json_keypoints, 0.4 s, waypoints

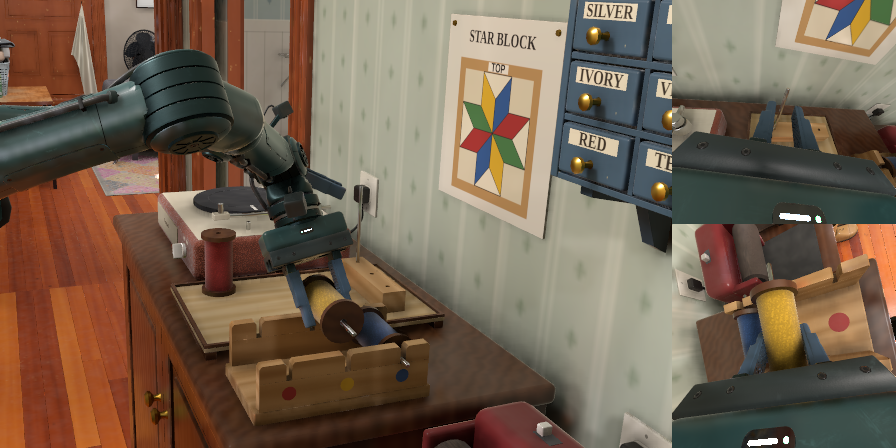R 537 -203 101, 16 -51 -85, -98 1 -20, 44. L 669 101 183, 89 -18 -41, -19 -98 1, 24. Base. Camera 175 -1074 500, 37 88 -28, 92 -38 4
{"right": {"points": [517.6, -142.0, 202.8, 568.4, -203.3, 107.5, 506.0, -202.4, 94.9]}, "left": {"points": [561.2, 121.9, 232.3, 664.4, 79.2, 183.3, 672.7, 122.0, 182.8]}, "base": [0.0, 0.0, 0.000]}

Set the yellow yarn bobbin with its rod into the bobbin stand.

{"right": {"points": [515.4, -144.3, 192.7, 562.7, -204.1, 96.2, 509.8, -203.7, 85.2]}, "left": {"points": [562.2, 121.8, 231.9, 665.4, 79.0, 183.0, 673.7, 121.8, 182.4]}, "base": [-0.2, 0.1, 0.000]}
